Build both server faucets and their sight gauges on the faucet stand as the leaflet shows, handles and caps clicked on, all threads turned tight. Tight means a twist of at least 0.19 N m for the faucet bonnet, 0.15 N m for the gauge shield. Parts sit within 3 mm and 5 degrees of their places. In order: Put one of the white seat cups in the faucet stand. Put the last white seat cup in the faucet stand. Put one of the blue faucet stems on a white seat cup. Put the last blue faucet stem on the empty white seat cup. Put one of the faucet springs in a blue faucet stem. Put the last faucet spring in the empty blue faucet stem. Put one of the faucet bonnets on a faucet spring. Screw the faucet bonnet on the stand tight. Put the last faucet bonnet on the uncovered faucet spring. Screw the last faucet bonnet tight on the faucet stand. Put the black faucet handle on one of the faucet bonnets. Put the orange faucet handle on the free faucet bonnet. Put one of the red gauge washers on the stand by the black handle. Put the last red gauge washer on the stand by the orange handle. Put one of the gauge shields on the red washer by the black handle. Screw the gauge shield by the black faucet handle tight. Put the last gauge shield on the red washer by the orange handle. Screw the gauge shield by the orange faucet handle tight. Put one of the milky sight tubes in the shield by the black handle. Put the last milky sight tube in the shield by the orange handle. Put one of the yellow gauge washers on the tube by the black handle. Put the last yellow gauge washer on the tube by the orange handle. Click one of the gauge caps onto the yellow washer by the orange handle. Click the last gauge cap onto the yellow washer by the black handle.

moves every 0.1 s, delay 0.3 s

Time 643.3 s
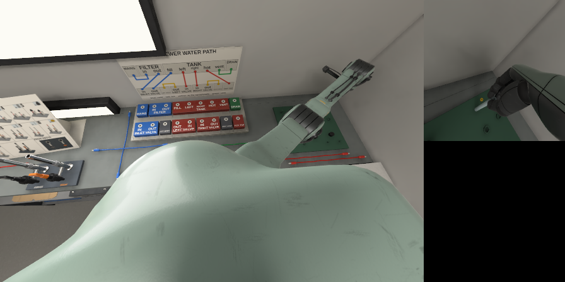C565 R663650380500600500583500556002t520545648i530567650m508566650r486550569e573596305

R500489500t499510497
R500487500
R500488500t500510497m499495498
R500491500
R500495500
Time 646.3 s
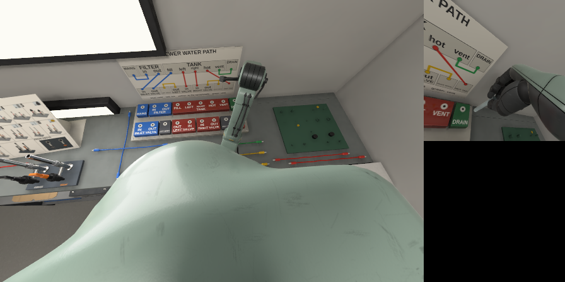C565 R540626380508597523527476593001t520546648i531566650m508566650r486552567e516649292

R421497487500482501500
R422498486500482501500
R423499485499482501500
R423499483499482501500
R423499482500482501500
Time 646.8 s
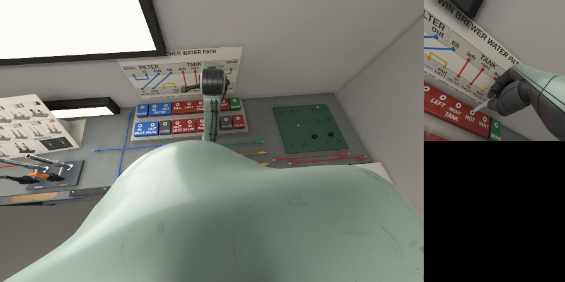C565 R497624374501597526497474597001t520546648i531566650m508566650r486552567e501651289

R423498480500482501500
R423497478500481501500t498509497
R425496476500481501500
R425494474500482501500
R425493472499482501500
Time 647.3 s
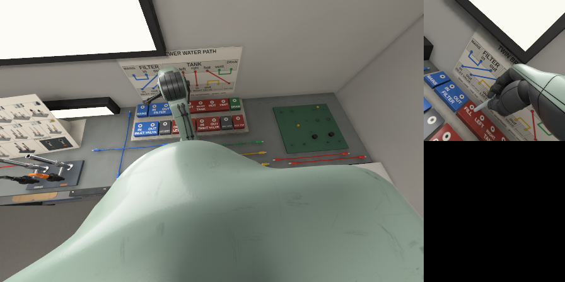C565 R455623365493597525466475590001t520546648i531566650m508566650r486552567e486651287

R426492471499483500500
R427491469498484499500
R428489466498485498500
R429487464498485497500
R430486463498485497500
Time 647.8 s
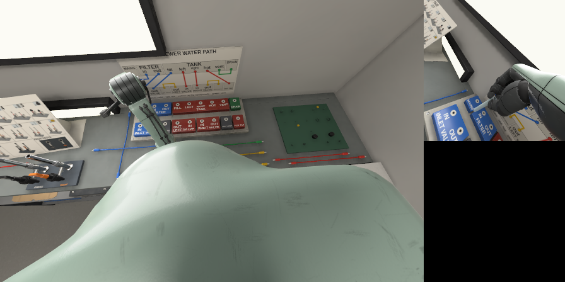C565 R414620351487597520438476575001t519546648i530566650m508566650r486552567e468647287

R431485461497485497500
R433484458497486497500
R435483457498486497500
R435482457498486497500
R438482458498486497500
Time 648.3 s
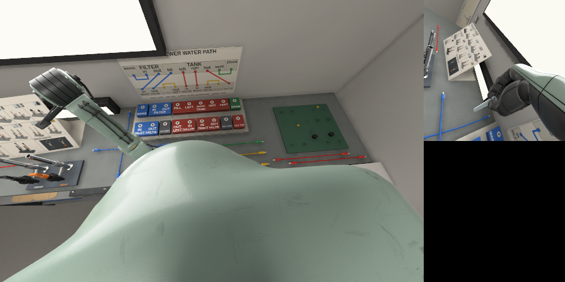C565 R376614332489599512418484555001t519546648i530566650m508566650r486552567e445635286

R442484461498487498500
R448486465498489498500
R454487469498490498500
R461488473498491499500
R466490477498492500500
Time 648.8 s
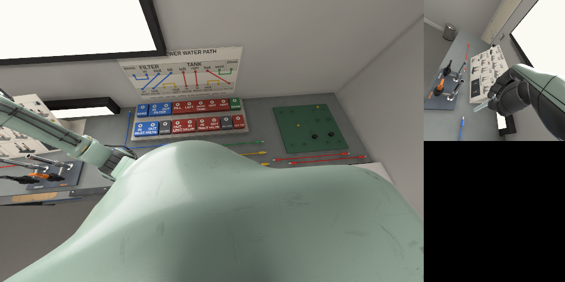C565 R342605310495600506406493534001t519546648i530566650m508566650r486552567e423618279

R473495482499494500500
R482504488500496500500
R491508494
R497506498
hold
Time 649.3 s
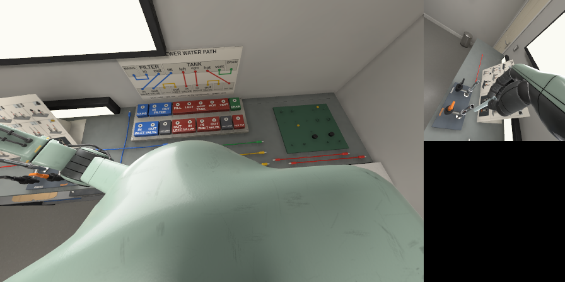C565 R322600296498600503402498519001t519546648i530566650m508566650r486552567e412603274

hold
Rt499509497m500494497
R501501499500500501500
R502502498
R502504498501500501500
